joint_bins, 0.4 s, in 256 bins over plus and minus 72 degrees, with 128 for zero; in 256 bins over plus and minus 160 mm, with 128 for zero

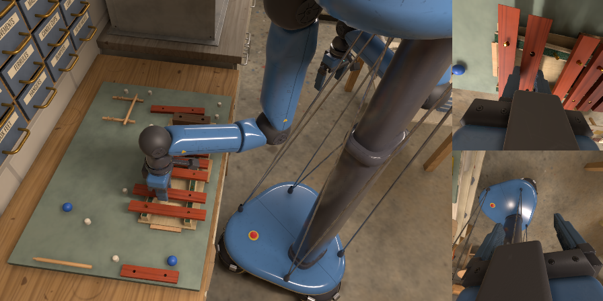R joints 4 -40 142 0 -102 1, 195 -223 127, 0 0 -100, -7 -100 0, 94. L joints 72 -9 116 0 -107 -27, 170 499 95, 0 1 -100, 70 -71 -1, 29. Torso joints 770. Base. Camera -307 695 930, 46 -41 -79, -62 -79 4

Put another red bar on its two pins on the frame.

128 128 128 128 128 128 255 128 128 126 128 131 128 0 128 128 128 128
